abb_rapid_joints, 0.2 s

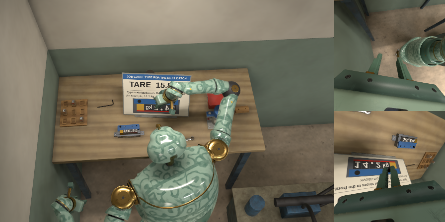R joints 122 49 -81 122 -109 98 -131, 474 -132 193, 28 30 -91, 1 95 32, 8. L joints 119 134 -96 139 -106 100 -74, 258 419 45, 26 -34 -90, -75 -66 3, 41. Torso joints 208. Base. Camera -379 330 1841, 42 -26 -87, -48 -88 2
T_ROB_R: MoveAbsJ [122.3,49.0,-80.6,121.8,-109.1,97.8,-130.6], vmax, fine, tool0;
T_ROB_R: g_MoveTo 8.5;
T_ROB_L: MoveAbsJ [119.2,134.4,-96.3,139.0,-105.6,100.1,-73.6], vmax, fine, tool0;
T_ROB_L: g_MoveTo 40.6;
Set_torso [207.8];
Set_base [0.0,0.0,0.0];

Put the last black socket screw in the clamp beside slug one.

T_ROB_R: MoveAbsJ [121.9,37.0,-86.3,114.9,-110.6,99.7,-138.4], vmax, fine, tool0;
T_ROB_R: g_MoveTo 0.0;
T_ROB_L: MoveAbsJ [119.2,134.4,-96.3,138.9,-105.5,100.1,-73.7], vmax, fine, tool0;
Set_base [0.1,0.0,0.0];
